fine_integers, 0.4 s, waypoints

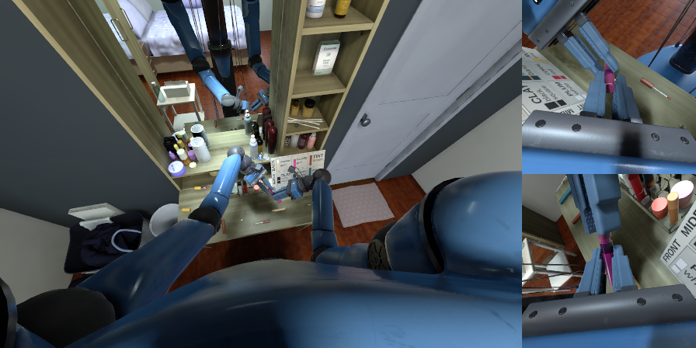R 432 -151 139, 7 79 -61, 84 -38 -39, 15. L 458 -118 165, -54 -55 -63, -54 81 -24, 15. Base. Camera 99 -13 893, 52 -10 -85, -19 -98 0
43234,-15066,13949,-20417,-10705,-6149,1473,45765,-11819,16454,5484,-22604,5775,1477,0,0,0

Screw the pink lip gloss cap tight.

43064,-14911,13988,-20416,-10694,-6172,0,45704,-11830,16363,14207,-17645,1174,0,-19,-16,0
